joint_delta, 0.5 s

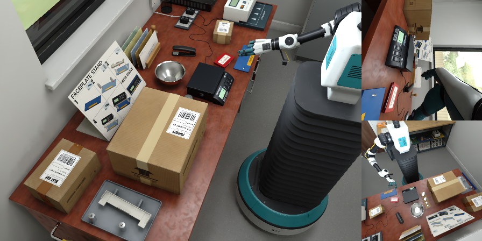R joints -35 54 107 -87 -9 80, 388 -348 151, 71 -40 -58, 62 75 24, 96, tips 15 -12 123, 24 105 124, 6 106 125, -10 40 66, -22 39 60. Torso joints 384. Base. Camera 363 1059 1284, 17 -59 -79, -96 -27 -1

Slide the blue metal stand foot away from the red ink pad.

R419494467542328749500t500500500m499500500r500500500l500500500 B500500500
